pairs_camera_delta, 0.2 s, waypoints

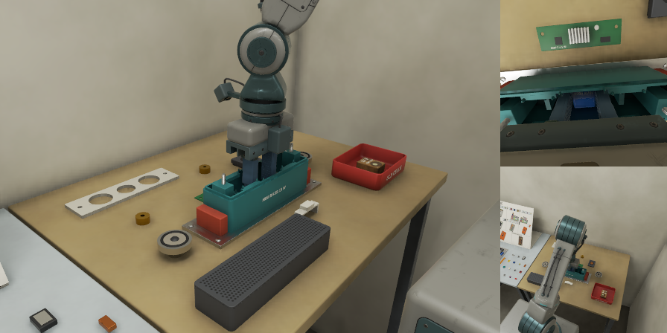R 15 36 674, -3 91 41, 64 -30 71, 33. Camera 1138, 2 -91 -41

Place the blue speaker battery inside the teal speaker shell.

grip=+15
